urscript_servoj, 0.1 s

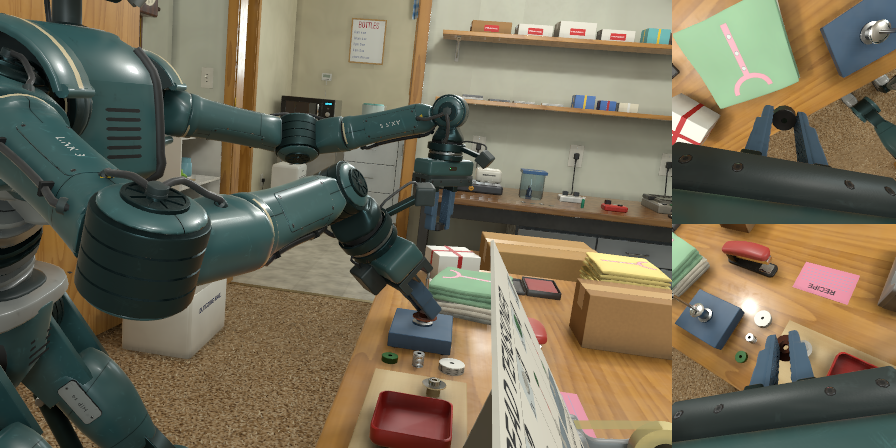R joints 68 43 -77 113 -137 60 47, 539 -91 128, 63 33 -70, 46 -89 -1, 13. L joints 78 29 -54 55 -117 107 143, 606 291 168, 0 0 -100, -83 -56 0, 26. Torso joints 332. Base. Camera 409 -873 380, 1 98 -19, 100 1 9
servoj([1.1811, 0.7584, -1.3423, 1.9651, -2.3916, 1.0403, 0.8266]) # right
rq_move(225) # right
servoj([1.3566, 0.5042, -0.9493, 0.9535, -2.0425, 1.8636, 2.4885]) # left
rq_move(196) # left
set_torso([0.332])
set_base([0.000, 0.000, 0.0000])

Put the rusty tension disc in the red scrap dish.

servoj([1.1108, 0.8808, -1.3264, 2.0187, -2.4500, 1.0121, 0.8748]) # right
rq_move(255) # right
rq_move(227) # left
set_base([0.000, 0.000, -0.0003])
